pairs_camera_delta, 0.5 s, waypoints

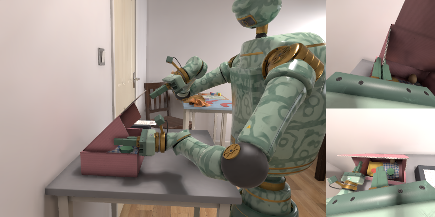R -38 -51 884, -82 55 -14, -29 -19 94, 0. L -146 105 732, -100 -3 -2, -1 -26 97, 2. Base. Camera 369, 2 -98 -20

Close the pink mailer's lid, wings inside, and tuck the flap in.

R: position x=-47 y=-27 z=-82 rotation rx=+2.9 ry=-0.8 rz=-9.3 grip=+1 | L: position x=+0 y=+0 z=+0 rotation rx=+0.1 ry=-0.2 rz=-0.1 grip=-2 | base forward=+0 left=+0 turn_left=+0.0
